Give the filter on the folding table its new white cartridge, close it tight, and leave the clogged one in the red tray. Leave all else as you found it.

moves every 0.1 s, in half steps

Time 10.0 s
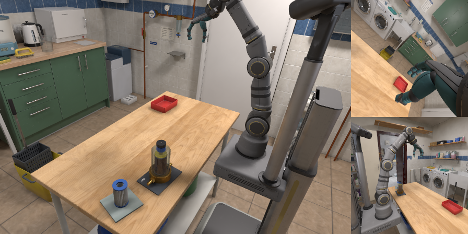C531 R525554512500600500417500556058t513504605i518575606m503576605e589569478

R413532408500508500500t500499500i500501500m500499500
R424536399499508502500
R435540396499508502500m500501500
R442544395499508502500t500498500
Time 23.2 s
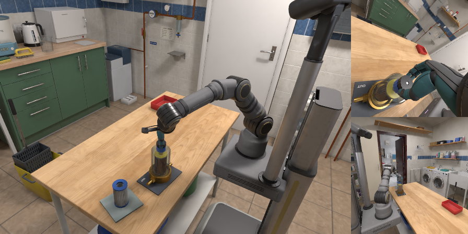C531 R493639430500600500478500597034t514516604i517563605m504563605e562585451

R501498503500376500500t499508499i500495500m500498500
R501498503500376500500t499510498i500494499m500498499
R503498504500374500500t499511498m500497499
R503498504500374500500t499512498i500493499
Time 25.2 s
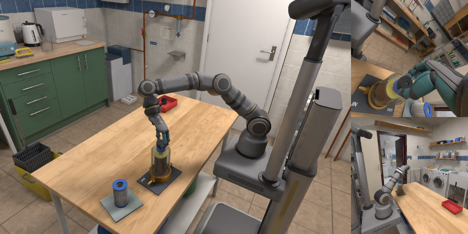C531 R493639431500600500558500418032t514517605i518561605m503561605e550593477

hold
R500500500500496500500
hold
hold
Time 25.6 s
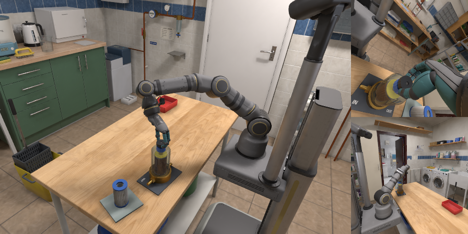C531 R493639431500600500561500420032t514517605i518561605m503561605e548595475

R500498500500504500500t499512497i499494498m501497499
R500498500500508500500t499505499i500497500m500499500
R502498501500510500500t500499500i500501500m500501500
R502498501498516499500t500499500i500501500
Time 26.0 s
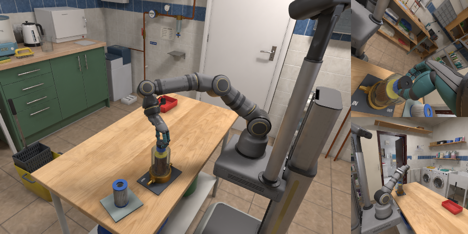C531 R493639431500600501557500418034t513515605i518562606m503562605e549594476

R500498500498548499500t500499500i500502500m500502500
R500498500500586500500t500498500i500503500m500503500
R501498503500612500500t500496500i500505500m500505500
R503498504500620500500t500495500i500505500
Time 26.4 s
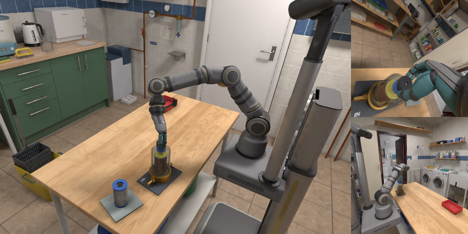C531 R493639430500600500509500400041t513512605i518566605m503566605e559584480

R501500503499622502500t500497500i499503500m500503500
R501500503499622502500
R500500504499622502500
R501498503500620500500
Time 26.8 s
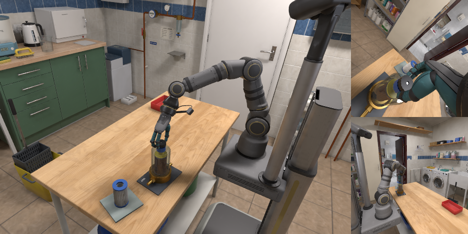C531 R493639430501600500445501417045t513510605i518568605m503568605e577573476

R499498502500610500500
R500496500499600502500
R500496500501596503500
R500496500502594501500
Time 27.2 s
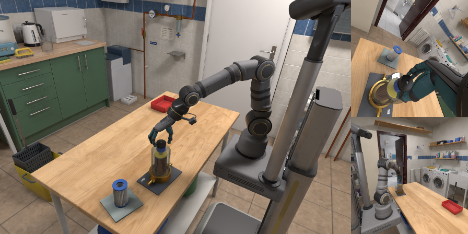C531 R493639430501600500403501475045t513510605i517568605m503568605e587570469

R498496499502596501500
R497498501501604503500
R496498503503614504500
R496496503503620504500
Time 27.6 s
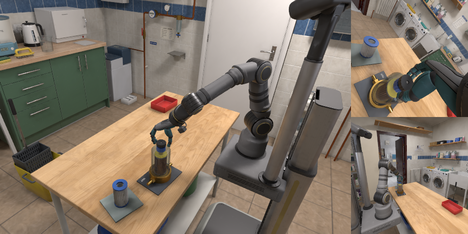C531 R493639430501600499408501539045t513510605i517568605m503568605e583571466

R496496503504622502500
R498498504502622501500e420546440
R498500504503622499500
R501500503503622499500
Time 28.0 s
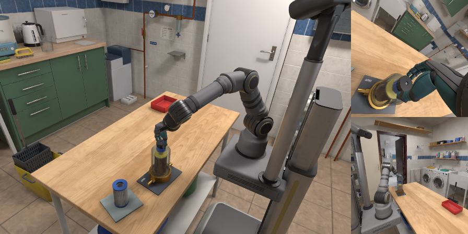C531 R493638431500600499461501592045t513510605i517568605m503568605e569578456

R502500501503618499500
R502500501503584499500
hold
hold
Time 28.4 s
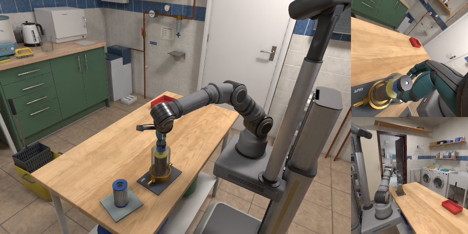C531 R493639430500600500506500600045t513510605i517568605m503568605e559589449

R501498503500502500500
hold
hold
R501500503500504500500t500503500i500498500m500498500
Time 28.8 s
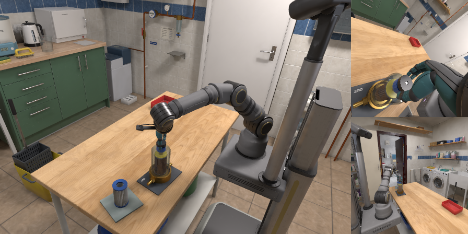C531 R493639430500600500507500600045t513510605i517568605m503568605e558589449

R501500503500506500500t500506500i500492500m500492500
R501500503500510500500i500493500m500495500
R501498503500508500500t500505500m500495500
R501498503500502500500t500501500i500499500m500501500
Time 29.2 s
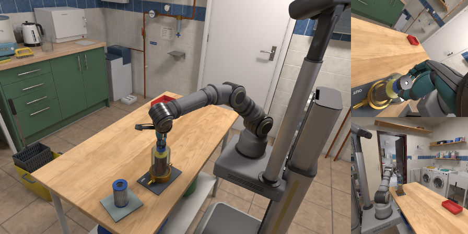C531 R493639430500600500512500599035t513514605i518563606m503562605e558591448

R501498503500490500500t500505499i500495499m500499500
R499498502500452500500t501511498i500492498m500497499
R499498502498414499500t501514497i500490498m500496499
R501498503498386499500t500511498i500492499
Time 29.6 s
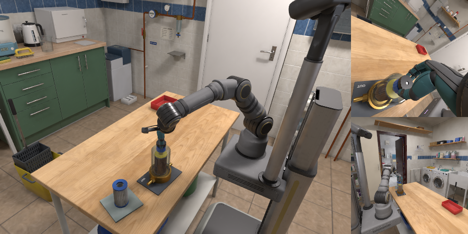C531 R493639430500600500478500597033t513516604i518562605m503561605e562585451

R501496503500378500500t500509499i500493499
R501496503499376502500t500511498i499492498
R502498501499376502500t500512497i499491498m500496499
R502498501500376500500t500514497
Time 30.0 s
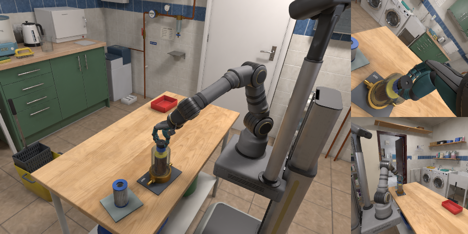C531 R493639430500600500416500554032t514516604i517562605m503561605e577573461

R502498501500378500500i500490498
R502498501498386499500
R502498501498396499500m501496499
R501498503498402499500
